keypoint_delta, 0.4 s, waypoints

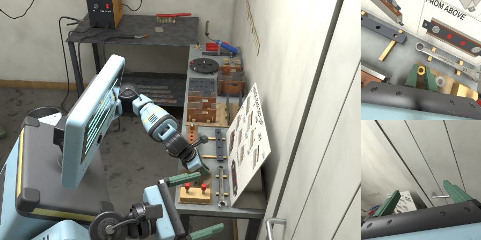R 60 567 449, 92 7 39, 36 29 -89, 110. L 117 982 929, 59 80 10, 18 -1 -98, 17. Base. Camera 1827, 1 61 79, 100 -1 0

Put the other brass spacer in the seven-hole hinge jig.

R500500500 L491465511498501518503500485 B500500500
